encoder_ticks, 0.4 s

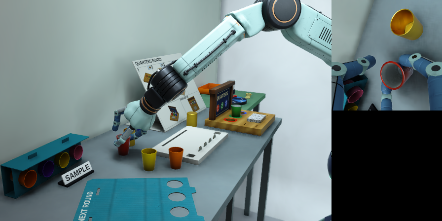R joints -36 48 73 -70 37 -82, 643 331 59, 68 -13 -72, -71 13 -70, 44, tips 0 -28 147, 27 15 147, -27 15 147. Torso joints 209. Base. Camera 129 1127 398, 40 -88 -26, -91 -42 1
1640,2593,2880,1249,2473,1115,44,0,-28,147,27,15,147,-27,15,147,209,0,0,2048

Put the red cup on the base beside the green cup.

1634,2505,2942,1284,2513,1103,41,0,-29,147,23,16,146,-24,16,146,209,0,0,2048
